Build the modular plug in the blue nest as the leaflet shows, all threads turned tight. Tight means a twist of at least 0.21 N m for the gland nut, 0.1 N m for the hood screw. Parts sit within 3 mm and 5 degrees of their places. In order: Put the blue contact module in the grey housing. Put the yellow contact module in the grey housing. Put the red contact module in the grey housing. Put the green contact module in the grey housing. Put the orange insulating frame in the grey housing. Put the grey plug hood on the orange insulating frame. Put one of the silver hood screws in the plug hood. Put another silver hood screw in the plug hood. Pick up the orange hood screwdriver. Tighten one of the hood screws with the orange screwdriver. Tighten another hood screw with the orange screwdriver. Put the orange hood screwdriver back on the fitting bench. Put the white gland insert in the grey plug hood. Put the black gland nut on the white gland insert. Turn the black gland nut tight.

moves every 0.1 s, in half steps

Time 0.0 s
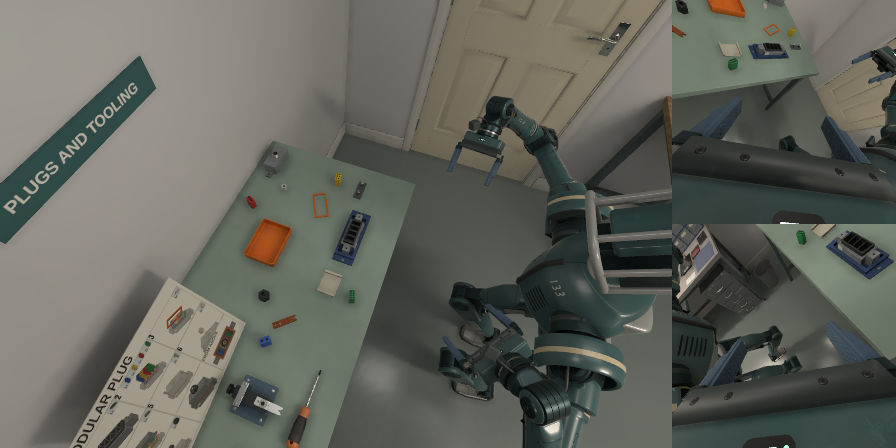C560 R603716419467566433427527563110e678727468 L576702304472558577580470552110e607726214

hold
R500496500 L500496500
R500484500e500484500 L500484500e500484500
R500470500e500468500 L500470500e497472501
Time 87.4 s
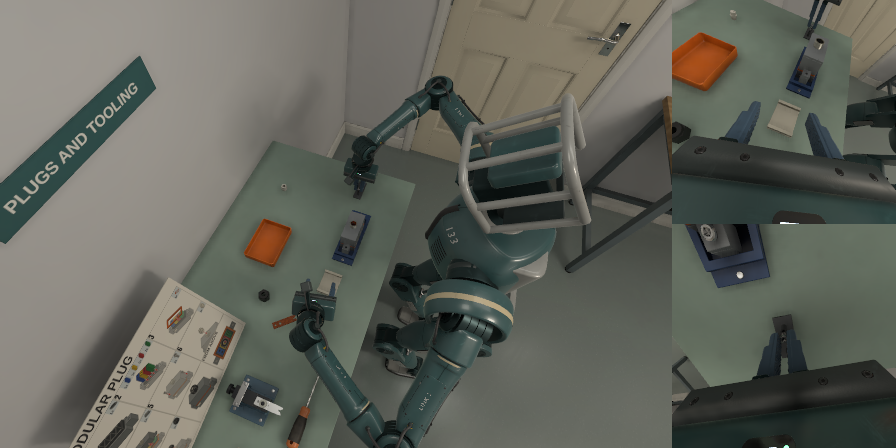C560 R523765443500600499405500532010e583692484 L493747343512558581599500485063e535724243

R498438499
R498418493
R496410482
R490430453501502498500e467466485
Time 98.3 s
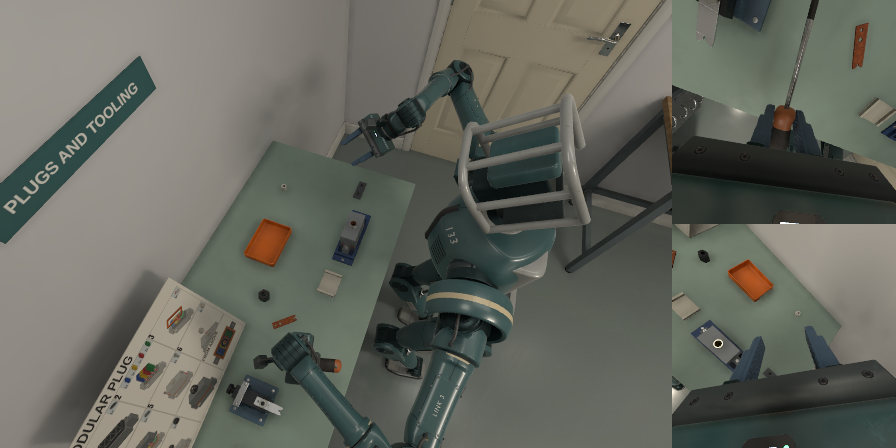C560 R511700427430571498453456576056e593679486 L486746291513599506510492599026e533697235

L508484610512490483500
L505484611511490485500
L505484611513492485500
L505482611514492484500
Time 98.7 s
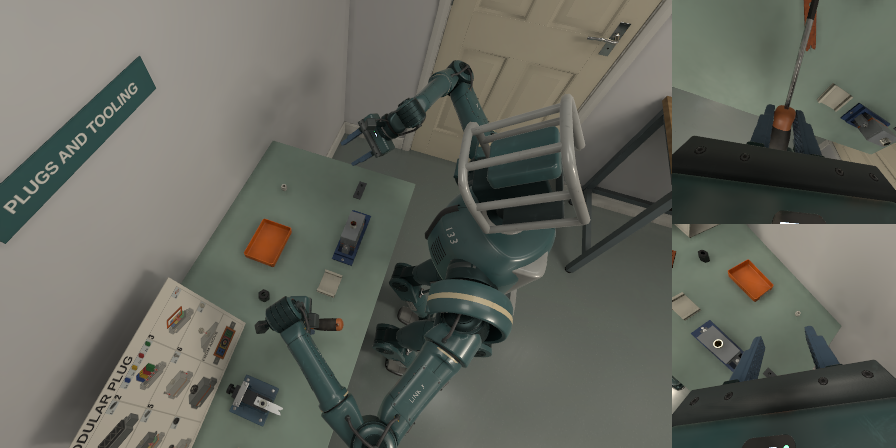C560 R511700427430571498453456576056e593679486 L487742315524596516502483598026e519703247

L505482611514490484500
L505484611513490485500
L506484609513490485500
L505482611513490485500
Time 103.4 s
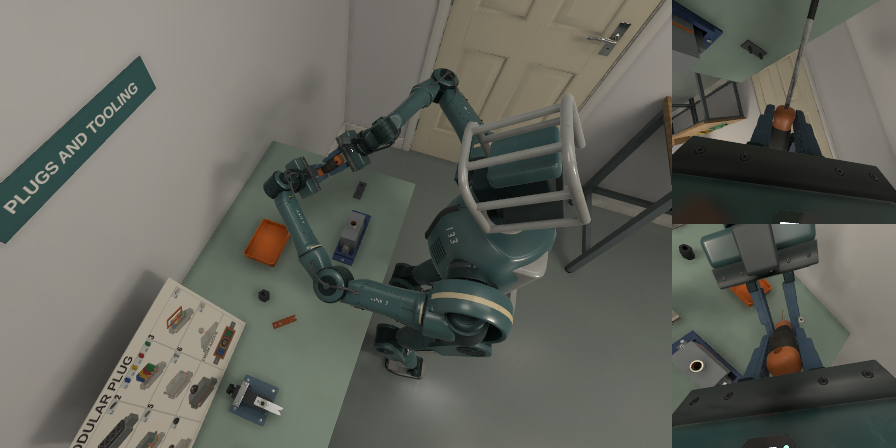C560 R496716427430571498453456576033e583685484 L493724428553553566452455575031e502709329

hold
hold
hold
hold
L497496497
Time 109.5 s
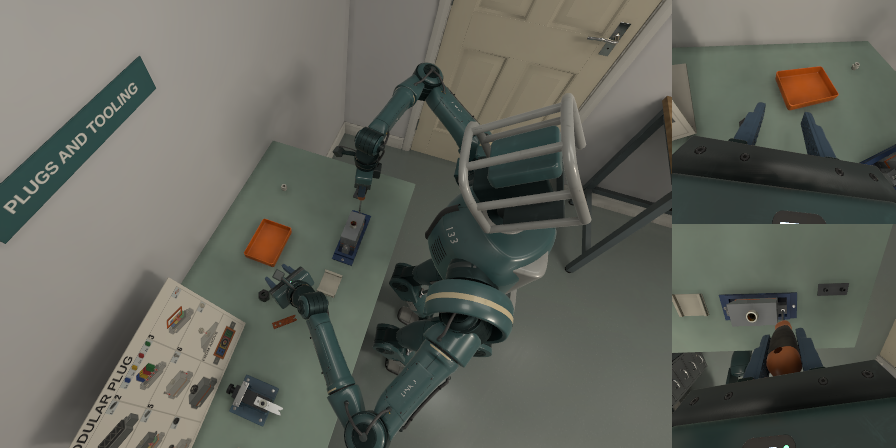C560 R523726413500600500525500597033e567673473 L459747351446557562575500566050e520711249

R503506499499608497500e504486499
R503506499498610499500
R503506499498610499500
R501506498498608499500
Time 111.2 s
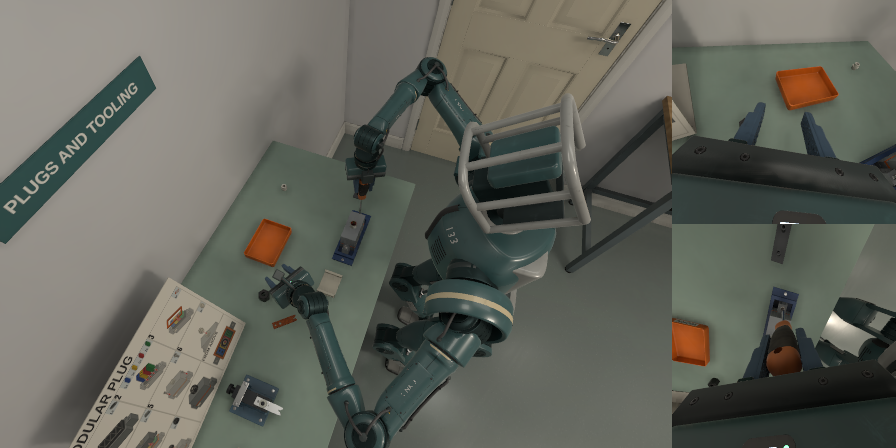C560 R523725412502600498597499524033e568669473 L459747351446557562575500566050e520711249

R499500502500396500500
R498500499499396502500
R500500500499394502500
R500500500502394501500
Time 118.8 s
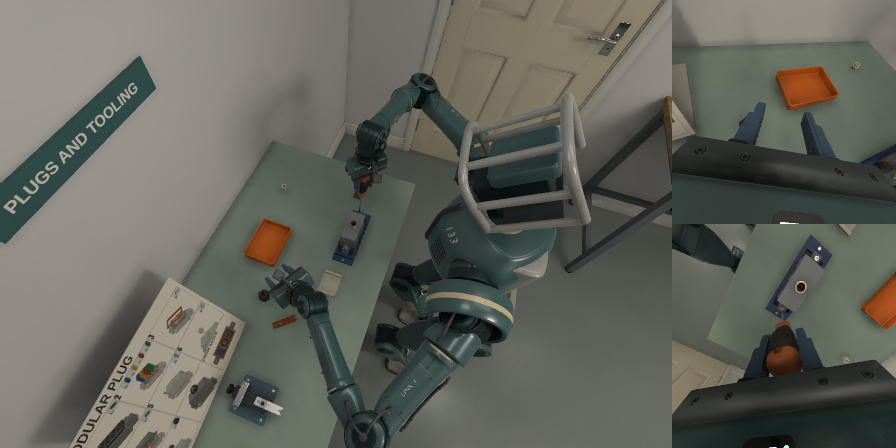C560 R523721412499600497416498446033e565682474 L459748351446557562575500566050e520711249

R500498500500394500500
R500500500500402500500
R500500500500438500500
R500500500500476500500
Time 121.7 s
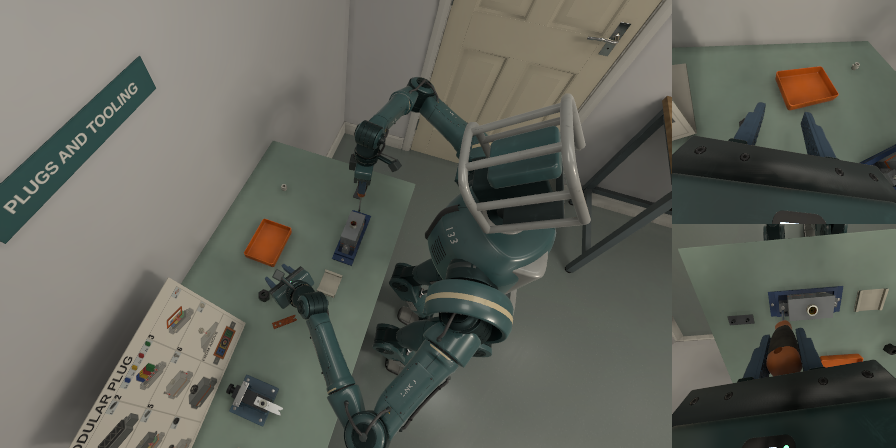C560 R523722413501600497480497402033e564685474 L459747351446557562575500566050e520711249

R502520501e502504501
R500516500500498500500e503502503
R500512500e503502503
R500512500
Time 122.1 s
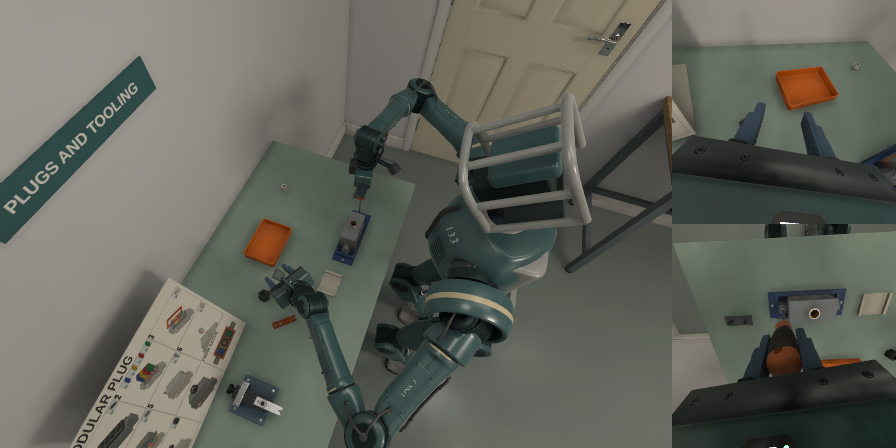C560 R523726413501600497482497402033e564686474 L459747351446557562575500566050e520711249

R500508500
hold
hold
R500504500499544502500
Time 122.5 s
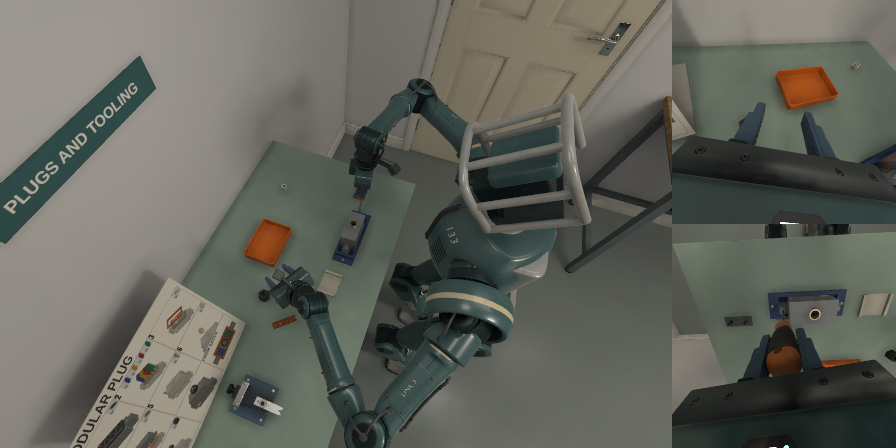C560 R523727413501600497479497402033e564687474 L459747351446557562575500566050e520711249

R498504499499590502500
R498504499499608502500
R498504499500608500500
R497504501500608500500e504488501
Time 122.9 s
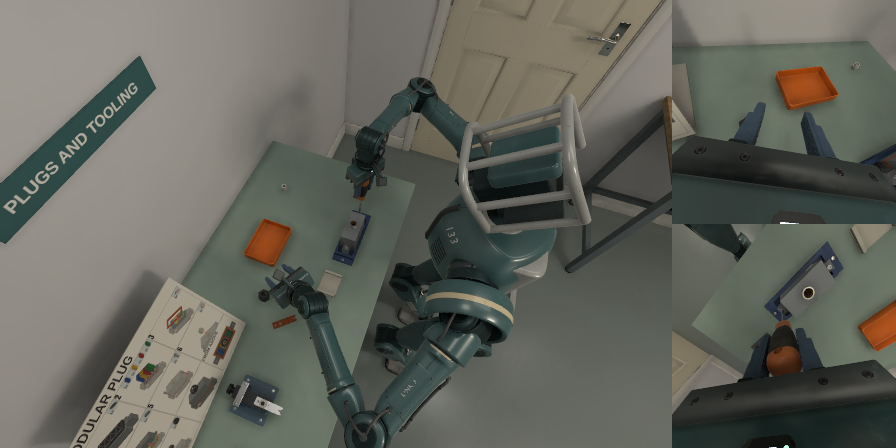C560 R523727412500600497417498445033e565686474 L459747351446557562575500566050e520711249

R499504502499610502500
R500506500501610503500
R500506500502610501500
R497504501500610500500
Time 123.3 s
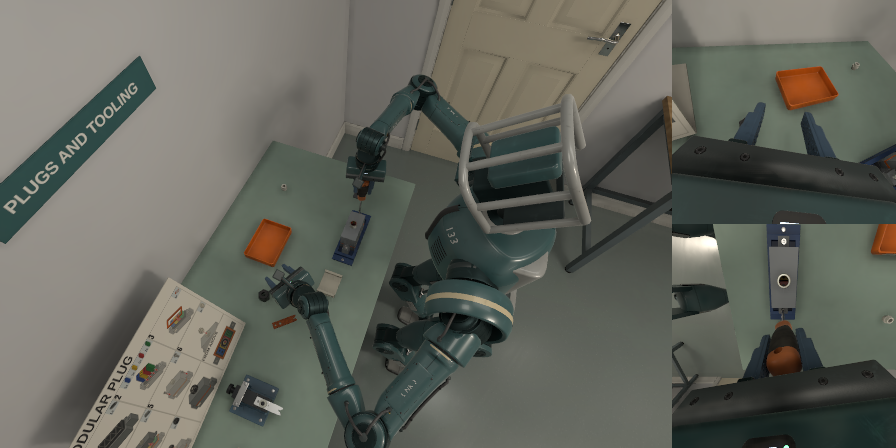C560 R523727412499600499402499522033e565684474 L459747351446557562575500566050e520711249

R499504502500610500500e502488501
R499506502500610500500
R500506500500608500500
R499506502500608500500
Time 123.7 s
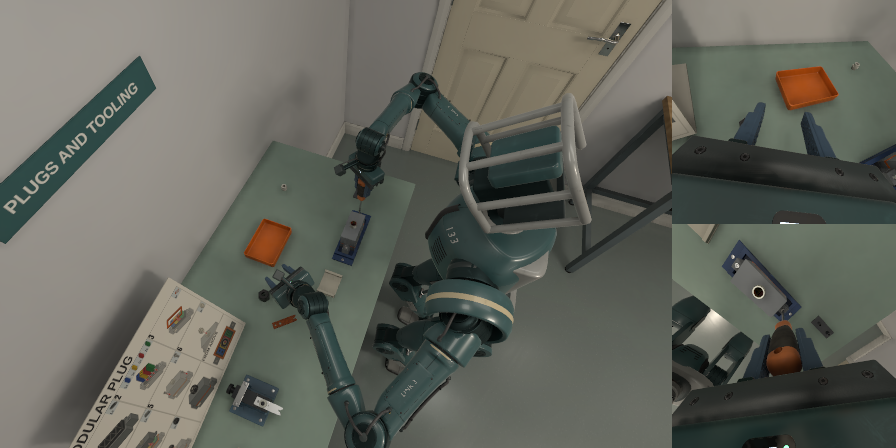C560 R523727413499600500447500585033e565681474 L459747351446557562575500566050e520711249

R500504500500610500500e501486498
R500506500500610500500
R500506500500610500500
R502506501500610500500
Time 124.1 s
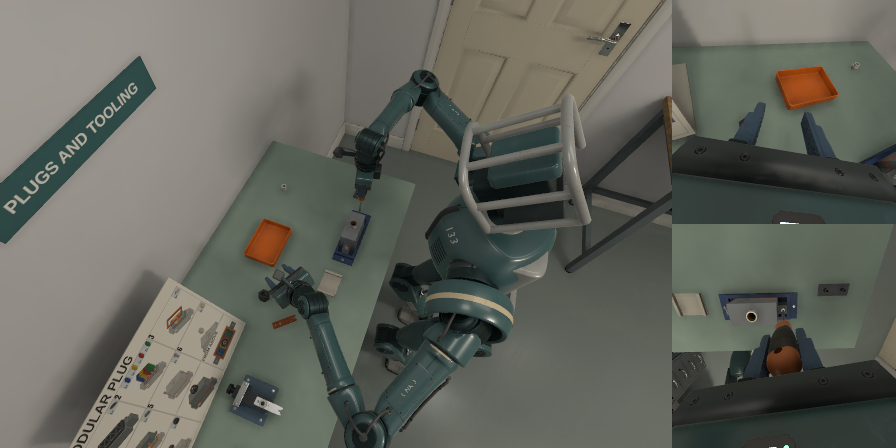C560 R523727413500600501525500597033e565679474 L459747351446557562575500566050e520711249

R502506501500610500500e501490498
R500506500500608500500
R500506500500608500500
R501506498500610500500e503486499
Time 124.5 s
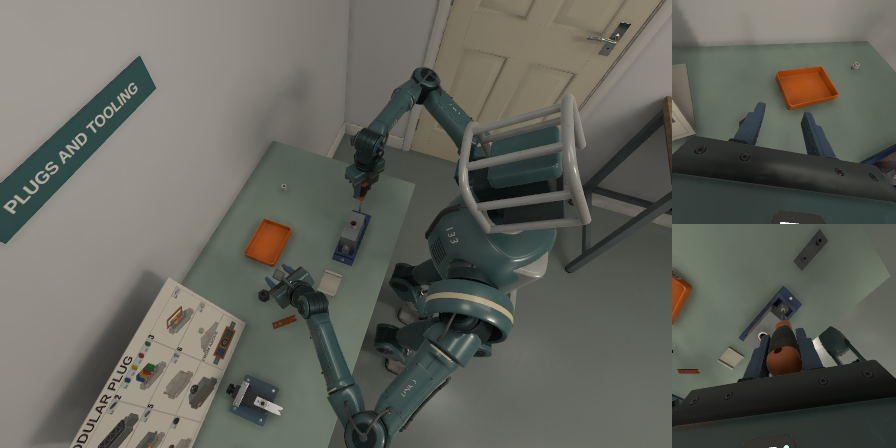C560 R523727413501600500587499550033e565677473 L459747351446557562575500566050e520711249

R501506498500610500500
R500506500500610500500
R500506500500602500500
R500506500500564500500
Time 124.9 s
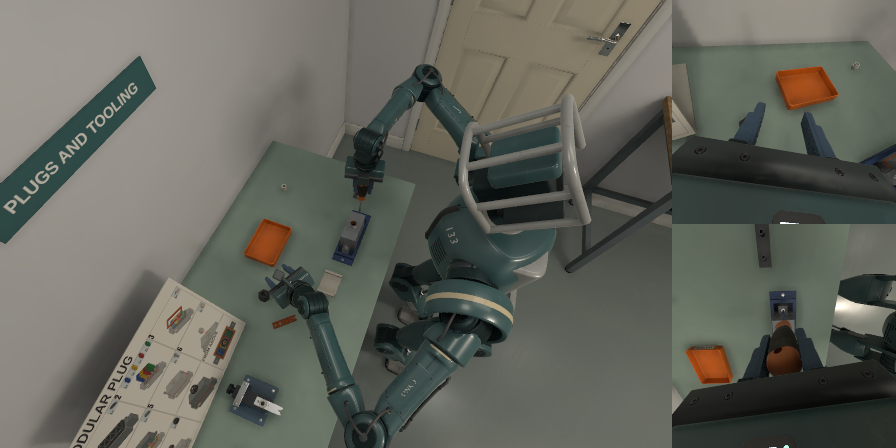C560 R523727412502600500598498478033e566674473 L459747351446557562575500566050e520711249

R500506500500524500500
hold
hold
R500496500
R500490500499494502500
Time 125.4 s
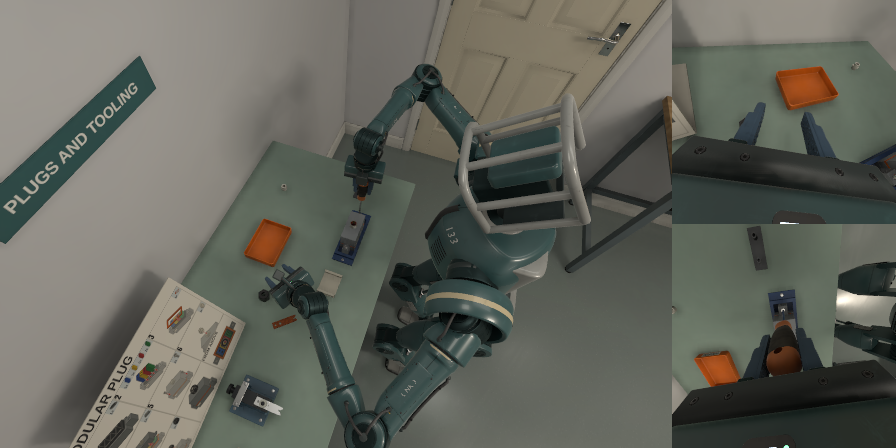C560 R523727412502600500596498474033e566674473 L459747351446557562575500566050e520711249

R500488500499458502500
R500494500500418500500
R500500500501398498500
R500500500500394500500e499508502
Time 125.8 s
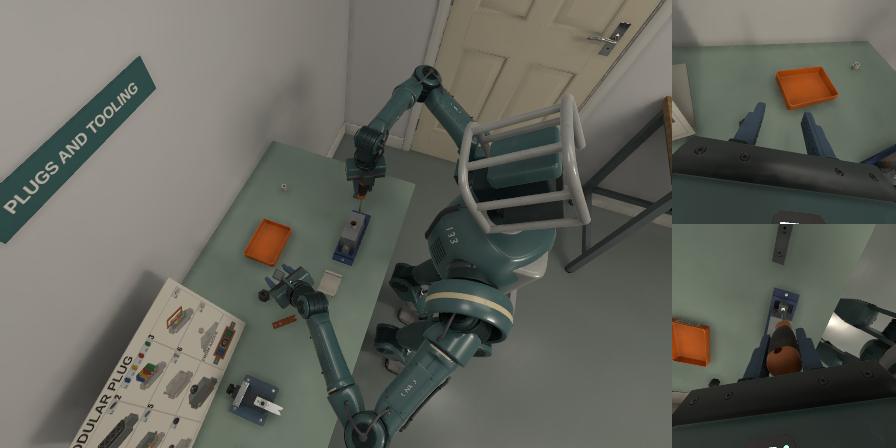C560 R523725412502600500597499523033e566675473 L459747351446557562575500566050e520711249

R500500500500394500500
R500498500500394500500
R498500499500394500500
R498500499500396500500
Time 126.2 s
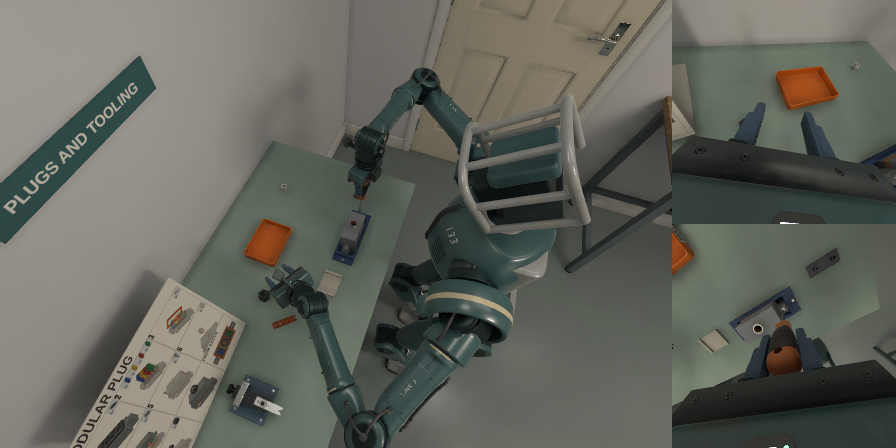C560 R523725412500600500552500585033e565678474 L459747351446557562575500566050e520711249

R500500500500396500500
R500500500500394500500e501506503
R500500500500394500500
R500500500500394500500
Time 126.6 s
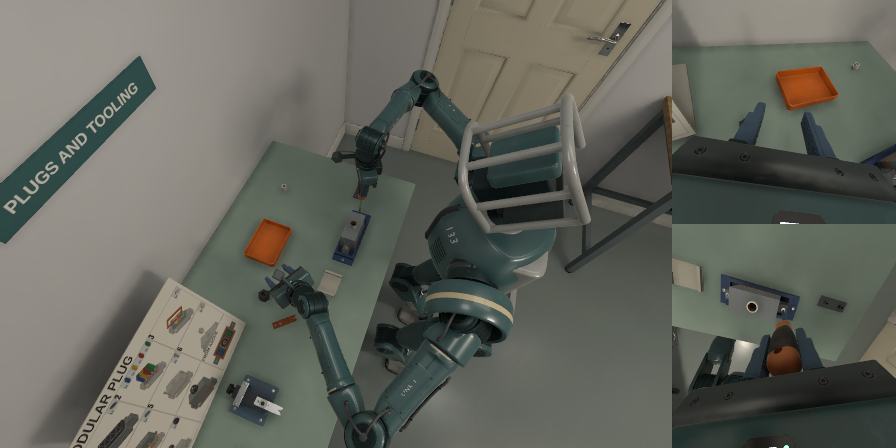C560 R523725413499600500477500597033e565680474 L459747351446557562575500566050e520711249

R500500500500394500500
R500500500500394500500
R500498500500394500500
R500500500500394500500
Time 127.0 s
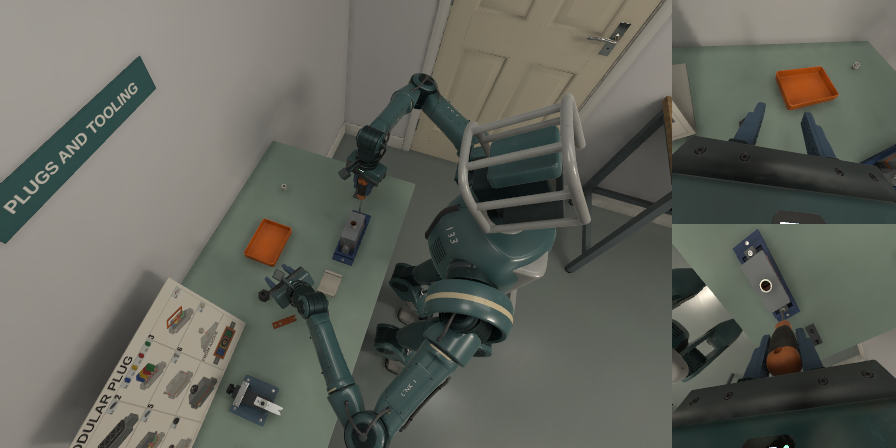C560 R523725413499600499415500552033e565683474 L459747351446557562575500566050e520711249

R500500500500394500500e500504500
R500500500500394500500
R500500500500394500500
R500500500500394500500
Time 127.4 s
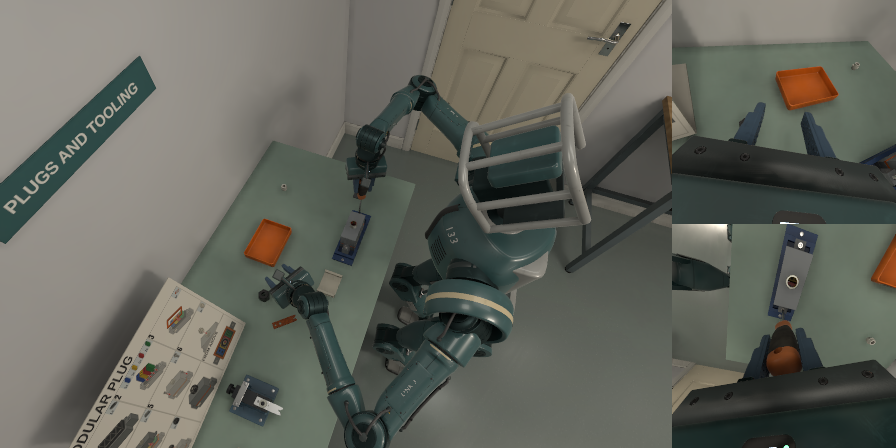C560 R523725413499600497403498477033e565684474 L459747351446557562575500566050e520711249

R500498500502394501500
R501498498502394501500
R501500498500394500500
R502502501500402500500
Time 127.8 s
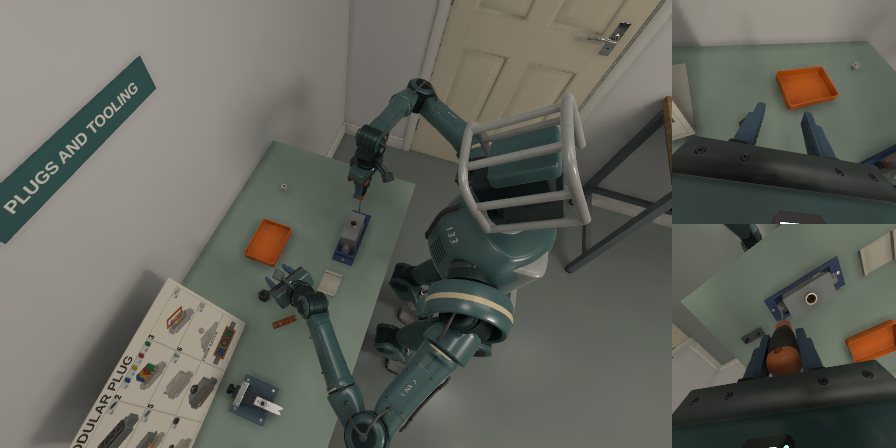C560 R523725412500600497448498415033e564687474 L459747351446557562575500566050e520711249

R502504501500438500500
R500506500
R498510499500496500500e499496497
R500510500500506500500
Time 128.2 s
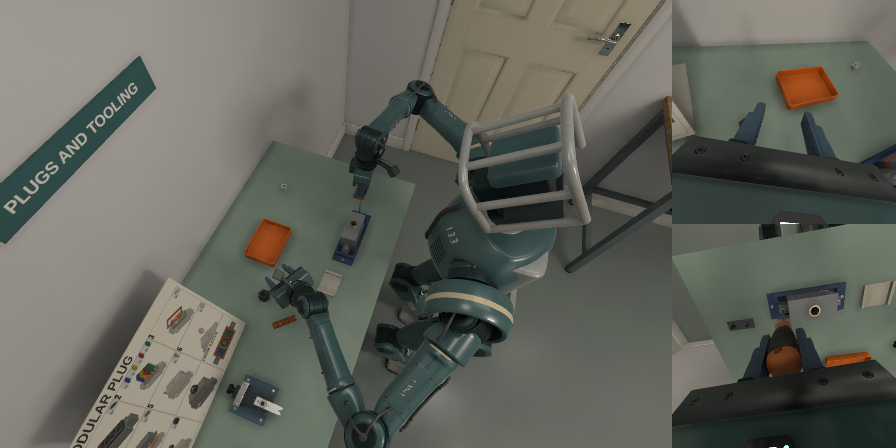C560 R523727413501600497473497404033e564688474 L459747351446557562575500566050e520711249

R500506500500544500500
R500504500500584500500
R498504499500604500500
R500504500500608500500
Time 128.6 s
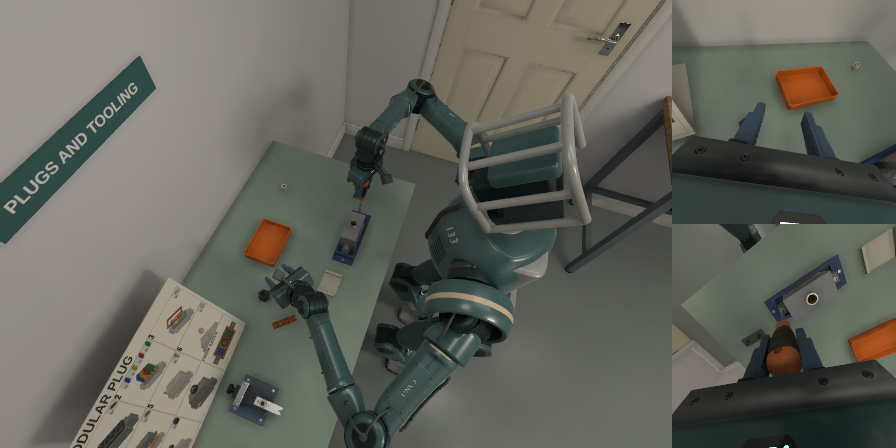C560 R523727412500600497430498429033e565687474 L459747351446557562575500566050e520711249

R500504500500608500500e505490504
R499504502500608500500
R499504502500608500500
R499504502500608500500
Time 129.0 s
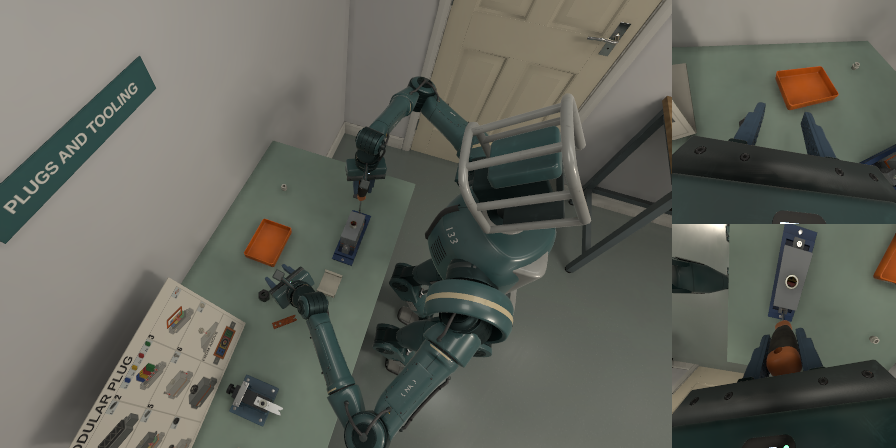C560 R523727413499600498400499499033e565685474 L459747351446557562575500566050e520711249

R500504500500610500500
R500504500500610500500e502488501
R500504500500608500500
R500506500500608500500
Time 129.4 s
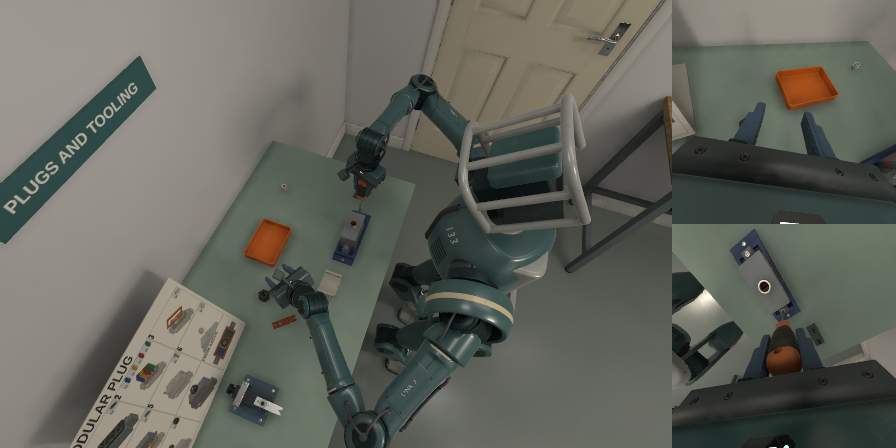C560 R523727413499600499429500571033e565683474 L459747351446557562575500566050e520711249

R500506500500608500500
R502506501500608500500
R502506501500608500500e501488498
R500506500500608500500
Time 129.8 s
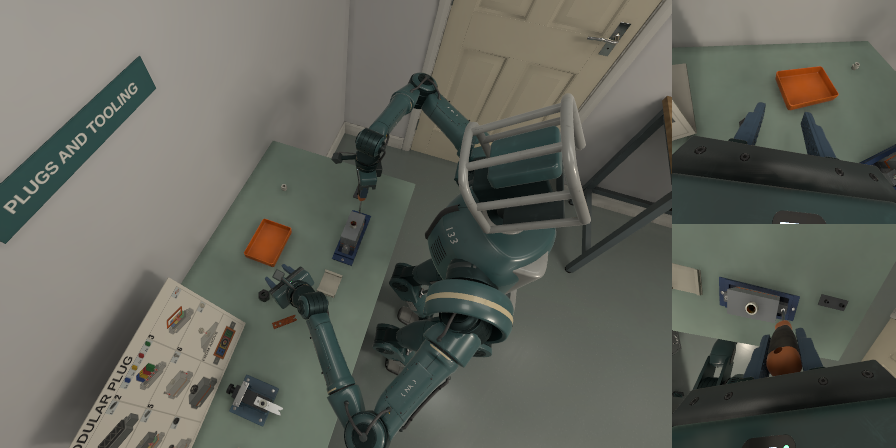C560 R523727413499600500500500600033e565681474 L459747351446557562575500566050e520711249

R500506500498610499500
R500506500498610499500
R500506500500608500500e504486501
R501506498500608500500
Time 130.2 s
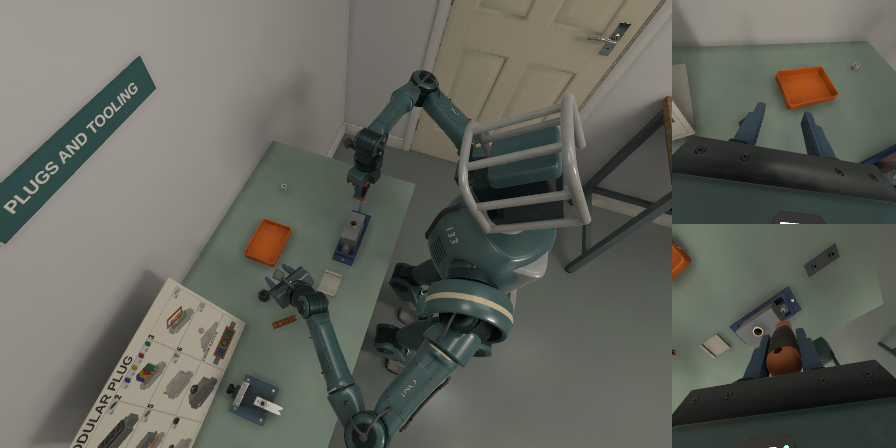C560 R523727413501600500571499570033e565679474 L459747351446557562575500566050e520711249

R501506498500608500500
R500506500500608500500
R500506500497608501500
R500506500499602502500
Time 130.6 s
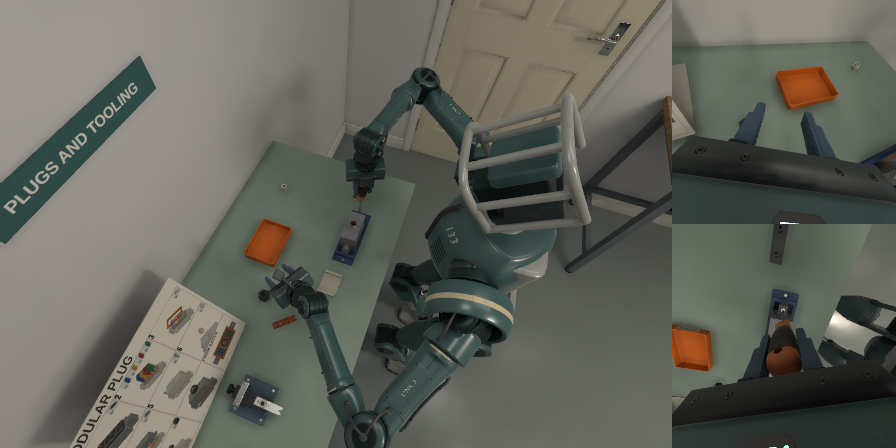C560 R523727412502600500600498509033e566677474 L459747351446557562575500566050e520711249

R501506498500564500500
R498506499500526500500
hold
R500506500
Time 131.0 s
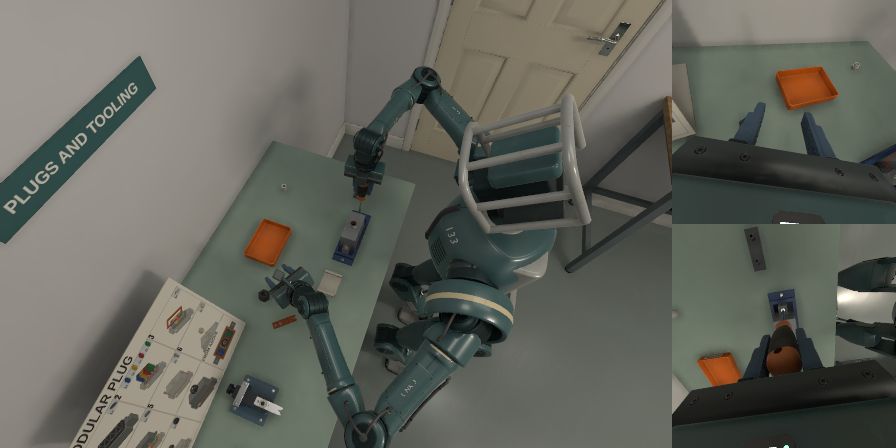C560 R523727412502600499595498470033e566676473 L459747351446557562575500566050e520711249

R500504500
R500496500
R500490500498492499500
R500488500498456499500
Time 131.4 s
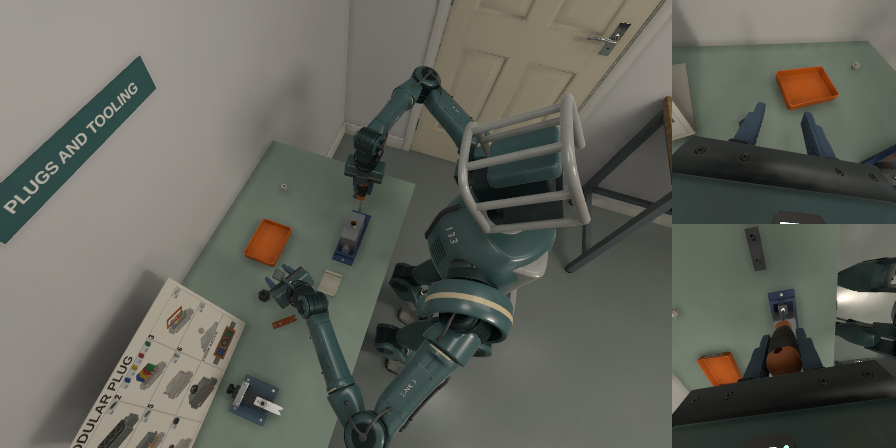C560 R523726412502600499596498472033e566676473 L459748351446557562575500566050e520711249

R500494500500418500500e500498500
R499500502500400500500
R500500500500394500500
R500500500500394500500
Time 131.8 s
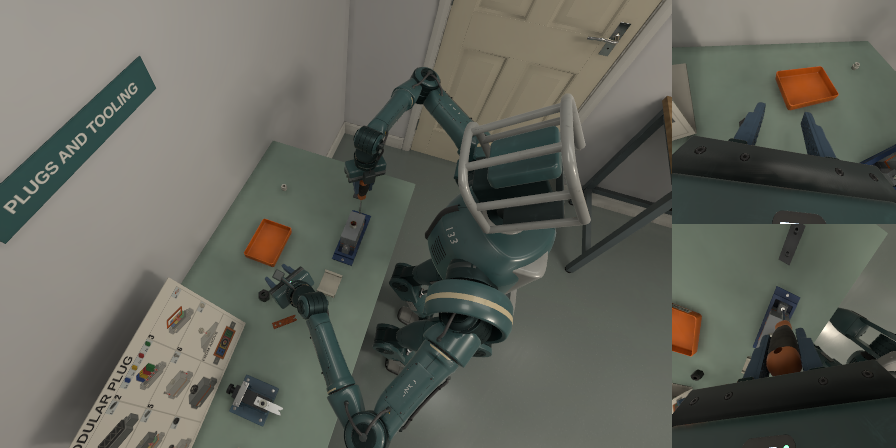C560 R523725413502600500592498539033e566677473 L459747351446557562575500566050e520711249

R500500500499394502500
R500500500500394500500
R500498500500394500500
R498500499500394500500
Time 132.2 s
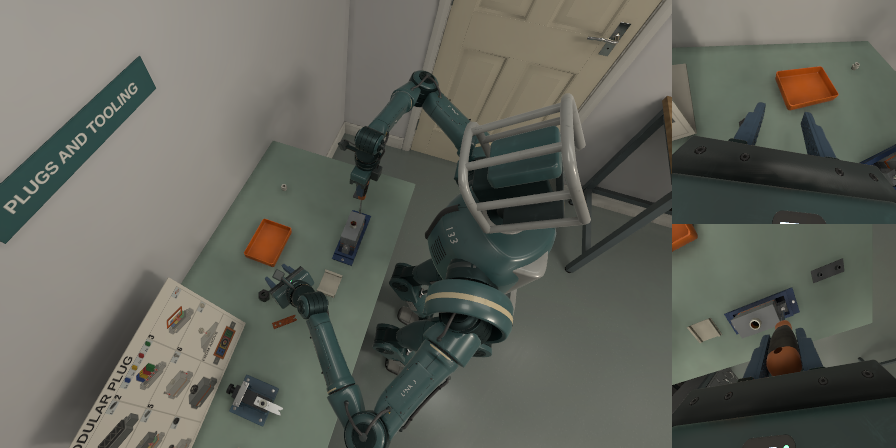C560 R523725413501600500537500593033e565680474 L459747351446557562575500566050e520711249

R498500499500394500500
R500500500500394500500e500504500
R500498500500394500500
R500500500500394500500
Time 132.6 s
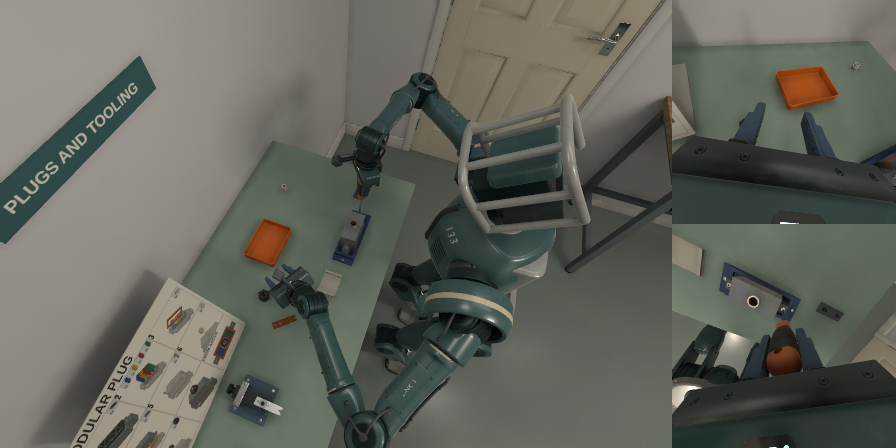C560 R523725413499600500461500592033e565682474 L459747351446557562575500566050e520711249

R500500500500394500500
R500500500500394500500
R500500500500394500500
R500500500500394500500
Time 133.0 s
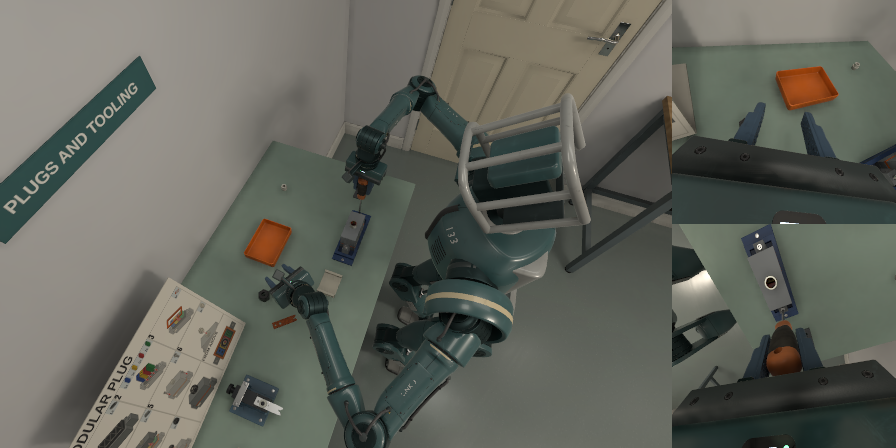C560 R523725413499600499407499537033e565685474 L459747351446557562575500566050e520711249

R501500498500396500500e500502500
R501500498500396500500
R500500500500394500500
R500500500500394500500
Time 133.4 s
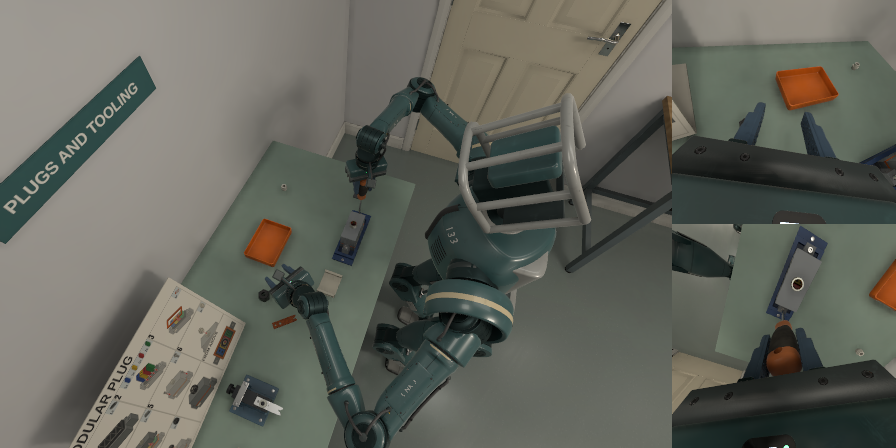C560 R523725412499600498408498461033e565686474 L459747351446557562575500566050e520711249

R500498500500394500500
R500498500500394500500
R500500500502400501500
R500504500502438501500
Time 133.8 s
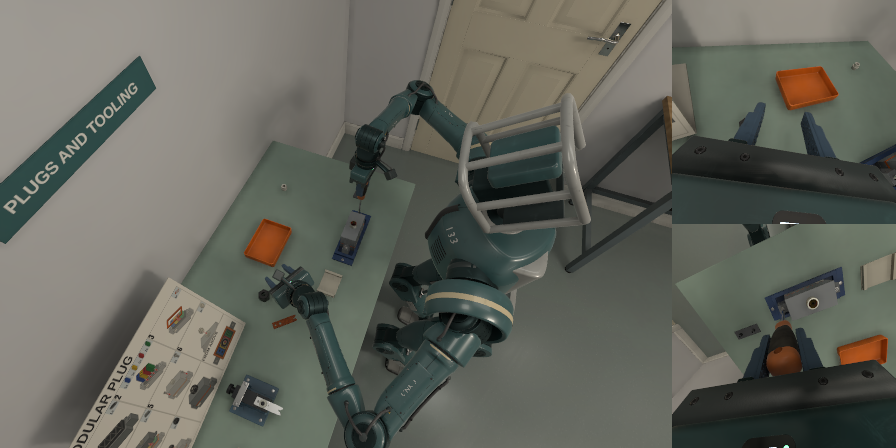C560 R523725413500600497461497408033e564688474 L459747351446557562575500566050e520711249

R500508500500476500500
R500510500
R502510501500508500500
R500508500500544500500
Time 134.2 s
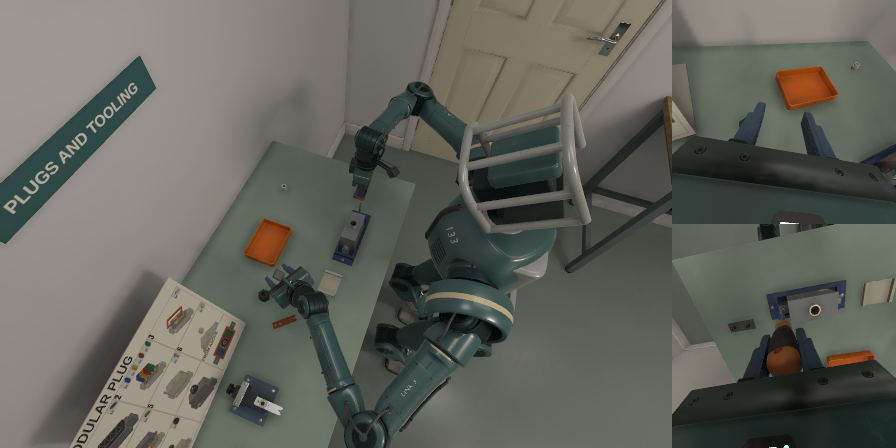C560 R523727413501600497469498405033e564689474 L459747351446557562575500566050e520711249

R498506499500584500500e502492501
R498504499500604500500
R500504500499606502500
R500504500499606502500
